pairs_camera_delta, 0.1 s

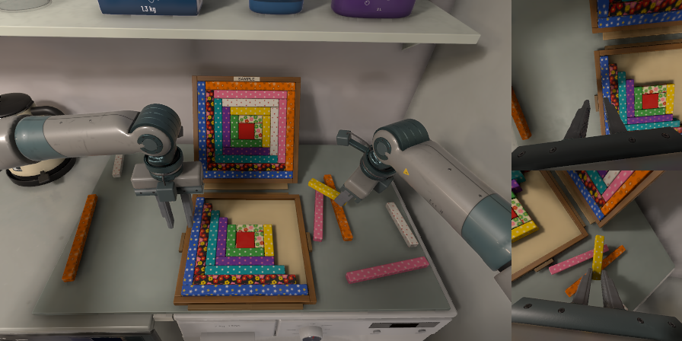R 221 65 746, -11 44 89, 66 -64 39, 21. L -173 116 685, -2 71 70, 100 -4 7, 33. Base. Camera 1492, 2 -72 -70

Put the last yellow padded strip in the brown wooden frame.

R: position x=-92 y=+19 z=-17 rotation rx=-0.1 ry=-14.7 rz=-13.6 grip=-11 | L: position x=-83 y=-22 z=+18 rotation rx=-0.1 ry=-1.8 rz=-1.0 | base forward=+0 left=+0 turn_left=+0.0
